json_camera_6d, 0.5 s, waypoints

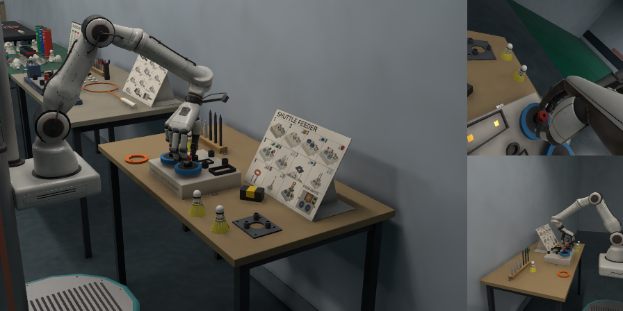R -168 3 2157, 0 93 36, -48 32 -82, 40, tips 21 35 176, 34 96 178, 9 97 178, -14 55 91, -30 56 83. Base. Camera 875, 0 -94 -35
{"arm": {"position": [-0.168, 0.003, 2.157], "rotation": [0.877, 0.175, -0.447, -0.480, 0.320, -0.817], "gripper": 0.040, "thumb": [0.021, 0.035, 0.176], "index": [0.034, 0.096, 0.178], "middle": [0.009, 0.097, 0.178], "ring": [-0.014, 0.055, 0.091], "little": [-0.030, 0.056, 0.083]}, "base": [0.000, 0.000, 0.000]}

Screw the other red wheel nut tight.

{"arm": {"position": [-0.168, 0.001, 2.157], "rotation": [0.843, -0.187, 0.504, 0.538, 0.297, -0.789], "gripper": 0.039, "thumb": [0.021, 0.037, 0.176], "index": [0.034, 0.096, 0.178], "middle": [0.009, 0.096, 0.178], "ring": [-0.014, 0.057, 0.093], "little": [-0.030, 0.056, 0.084]}, "base": [0.000, 0.000, 0.000]}
